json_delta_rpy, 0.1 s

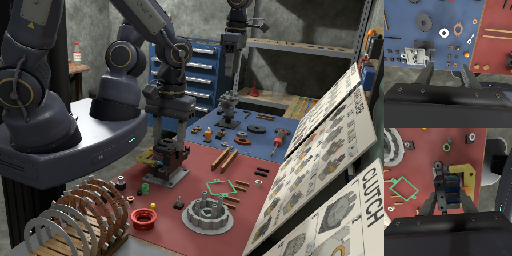R 350 -38 93, 0 0 -100, -100 -1 0, 50. L 380 332 224, 0 0 -100, 0 -100 0, 60. Base. Camera 687 -714 411, -36 87 -34, 91 40 8

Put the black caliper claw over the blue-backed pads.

{"right": {"position": {"x": 0.2, "y": 0.0, "z": -0.3}, "grip": 0.38}}
